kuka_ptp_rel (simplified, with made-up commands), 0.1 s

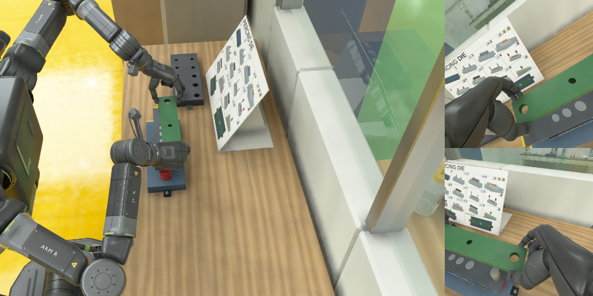R joints 68 33 -59 120 49 -77 86, 459 6 180, -1 54 -84, 100 3 0, 32, tips 13 15 124, 13 79 125, 6 45 62, -10 43 56, -22 42 51. L joints 130 63 -123 124 72 -60 70, 452 242 183, 1 -10 -100, -100 -3 -1, 49, tips 16 -15 124, 24 -79 126, 7 -80 125, -10 -43 56, -22 -42 51. Torso joints 292. Base. Camera 476 -871 1163, 10 67 -74, 99 -13 1

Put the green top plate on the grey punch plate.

R: PTP_REL {A1 -0.21, A2 -1.46, A3 -0.87, A4 0.81, A5 -1.73, A6 -1.34, A7 1.97}
R: GRIP(16.9)
L: PTP_REL {A1 0.09, A2 2.30, A3 -0.18, A4 0.70, A5 -0.13, A6 0.01, A7 -1.89}
L: GRIP(34.9)
